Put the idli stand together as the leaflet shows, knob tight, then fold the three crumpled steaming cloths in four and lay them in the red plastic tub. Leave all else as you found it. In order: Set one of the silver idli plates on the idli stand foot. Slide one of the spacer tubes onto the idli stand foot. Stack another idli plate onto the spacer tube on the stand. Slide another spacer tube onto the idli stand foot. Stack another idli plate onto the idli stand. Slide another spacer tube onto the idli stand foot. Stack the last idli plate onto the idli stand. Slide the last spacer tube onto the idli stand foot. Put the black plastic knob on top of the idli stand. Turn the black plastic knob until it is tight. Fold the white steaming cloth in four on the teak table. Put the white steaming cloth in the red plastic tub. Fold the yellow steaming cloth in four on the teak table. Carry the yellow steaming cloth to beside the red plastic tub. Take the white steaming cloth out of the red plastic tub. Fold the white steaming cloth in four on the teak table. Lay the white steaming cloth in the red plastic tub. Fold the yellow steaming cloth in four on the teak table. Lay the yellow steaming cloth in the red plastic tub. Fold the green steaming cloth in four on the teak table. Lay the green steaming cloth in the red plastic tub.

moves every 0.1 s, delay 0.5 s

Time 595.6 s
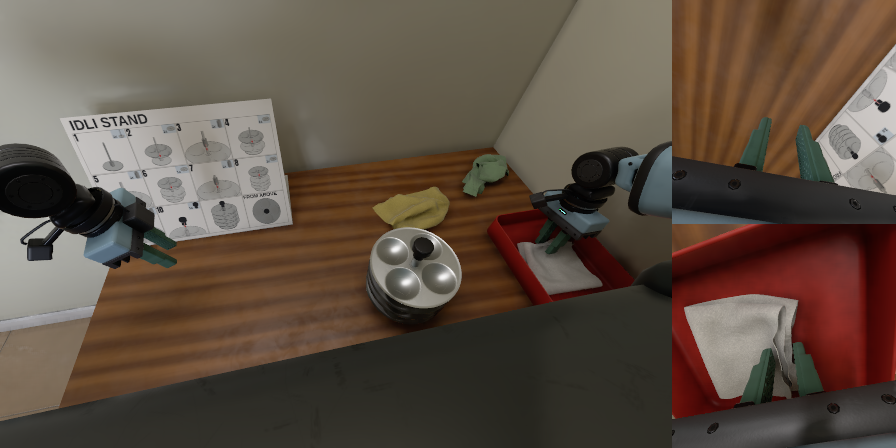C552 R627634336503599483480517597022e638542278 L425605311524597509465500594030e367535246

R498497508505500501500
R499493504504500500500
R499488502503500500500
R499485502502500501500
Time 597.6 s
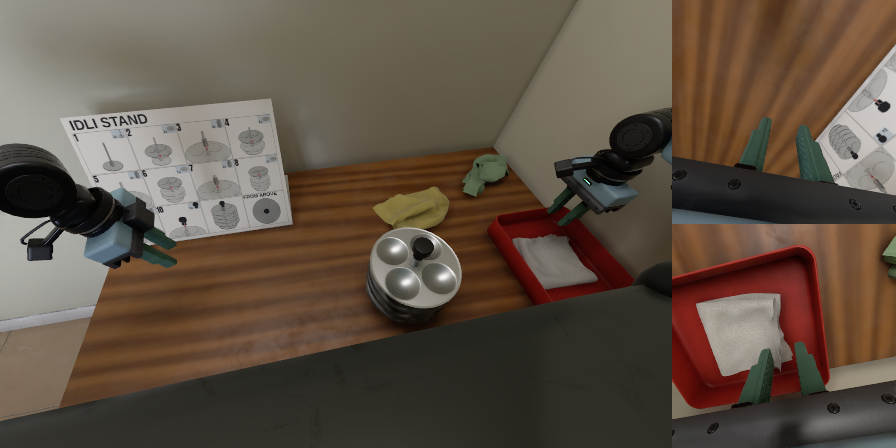C552 R626613343500600500480500598025e642539270 L425605311524597509465500594030e367535246

R499495501
hold
R500500500
hold
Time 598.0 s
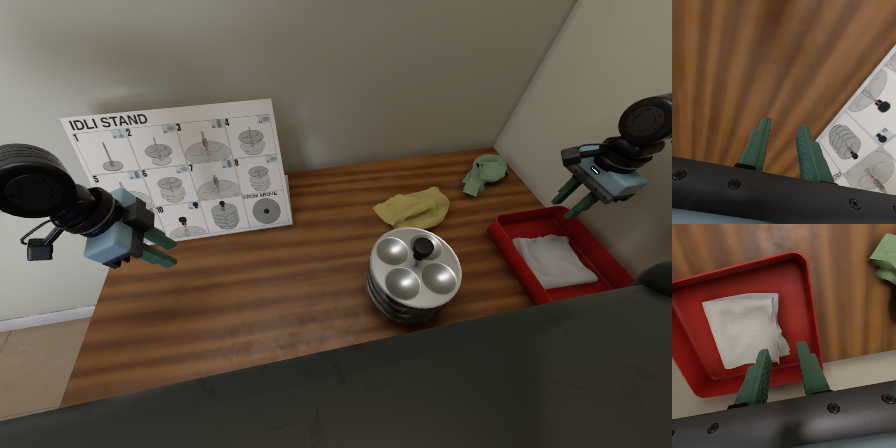C552 R625607345500600499480501598030e642538270 L425605311524597509465500594030e367535246

R497499502500498500500
R491496505500494500500
R484494508500490500500
R477493510500487500500
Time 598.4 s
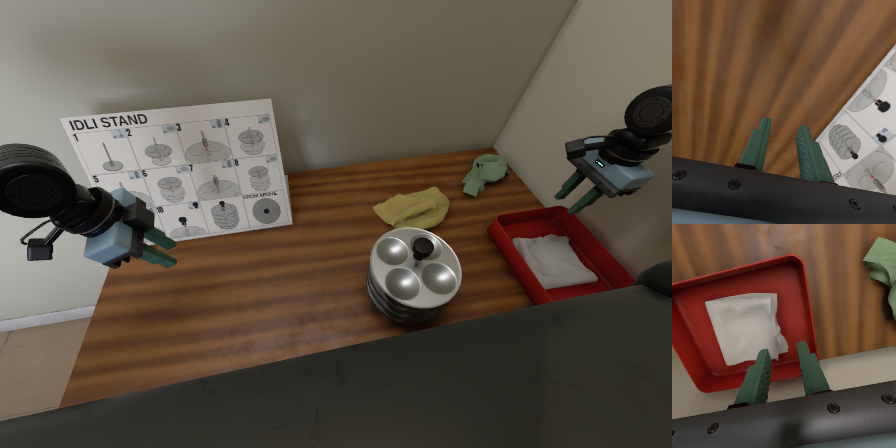C552 R625605345500600499480501598030e642538270 L425605311524597509465500594030e367535246

R473493511500484500500e491492517
R471492512500482500500
R471493512501482501503
R470495512500482501500
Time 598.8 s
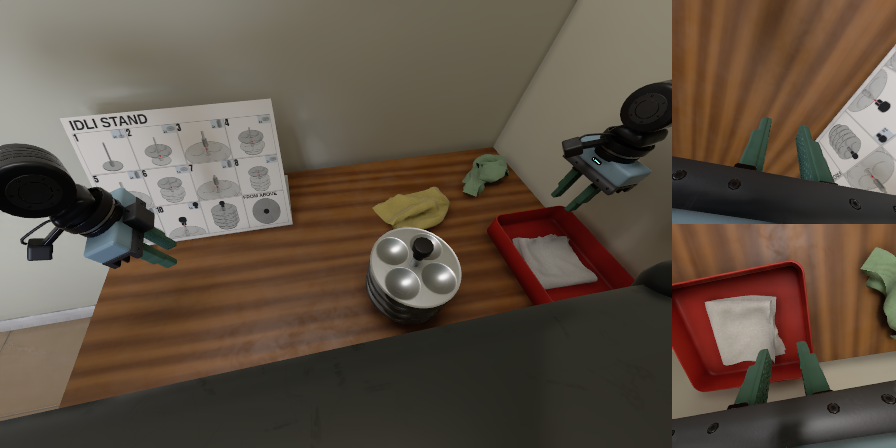C552 R621604347500600500472501596030e641537273 L425605311524597509465500594030e367535246

R470495511500483500500
R470496511500483500500
R470497511500482500500
R470498510501482500500e486494517
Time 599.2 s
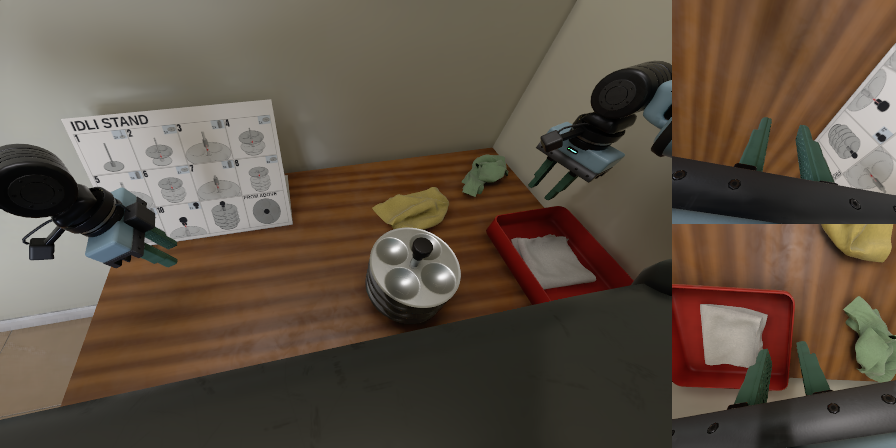C552 R609601352500600500448500585033e637535280 L425606312524597509465500594030e367536247

R469500509501482500500
R468501510500482500500
R468502510500483500500
R468503509500483500500
